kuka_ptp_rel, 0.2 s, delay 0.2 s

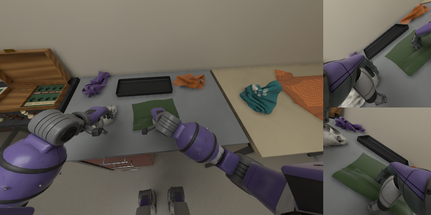R joints 36 20 -51 116 -3 -78 51, 413 5 822, 4 11 -99, 99 12 5, 61, tips 15 9 124, 21 84 125, 4 85 125, -13 86 122. L joints 15 40 -8 139 25 -84 30, 380 216 903, 0 0 -100, -100 9 0, 60, tips 15 -9 125, 21 -84 126, 4 -84 126, -13 -85 122. Torso joints 465. Base. Head -5 55. Camera 143 -6 1341, 57 -5 -82, -9 -100 0

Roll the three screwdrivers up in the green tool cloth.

R: PTP_REL {A1 -0.17, A2 0.07, A3 -0.03, A4 -0.14, A5 -0.11, A6 0.29, A7 0.06}
R: GRIP(61.0)
L: GRIP(60.0)
